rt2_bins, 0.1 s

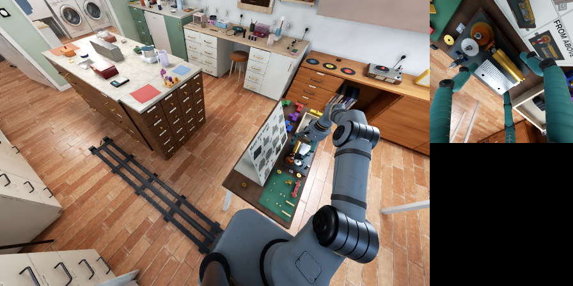R 698 42 75, -1 0 -100, 0 100 0, 110. Base. Camera 0 210 824, 47 32 -82, 57 -82 0

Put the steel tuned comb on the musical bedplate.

0 129 128 126 128 128 128 51 128 128 128
